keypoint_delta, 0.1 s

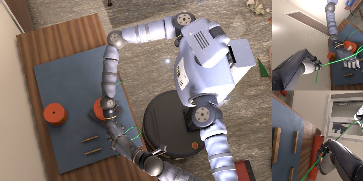R -105 1447 274, -39 63 -68, 86 -3 -51, 0, tips 17 41 106, 20 50 108, 6 45 63, -10 43 56, -22 42 51. L -72 1225 226, -56 83 4, 49 37 -79, 0, tips 16 -44 125, 24 -51 126, 7 -48 126, -10 -43 56, -22 -42 51. Base. Camera 2355, 1 93 36, 100 -1 0

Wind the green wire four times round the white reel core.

R520498527489491498496491493t503519487i504482486m500500501r500500500l500500500 L509496509509505503508505503t502475490i496514495m498512493r500500500l501501500 B500500500
